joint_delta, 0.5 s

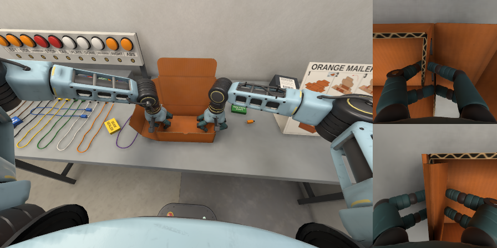R joints 88 30 -98 95 87 -81 -26, 475 -88 12, 0 0 -100, -2 100 0, 22, tips 19 -14 108, 19 24 111, -19 23 110, -19 -13 108. L joints 113 38 -126 111 -92 59 161, 480 149 26, 21 0 -98, 0 100 -1, 0, tips 18 -8 122, 19 -22 130, -19 -7 104, -19 7 104. Torso joints 670. Base. Head 4 53. Camera 127 5 502, 60 4 -80, 6 -100 0

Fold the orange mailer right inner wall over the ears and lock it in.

R501504501502500499498478t500509494i500482491m500482489r500513491 L497496498496497500503500t500489492i500513497m500507495r500492495 B500500500 E500500
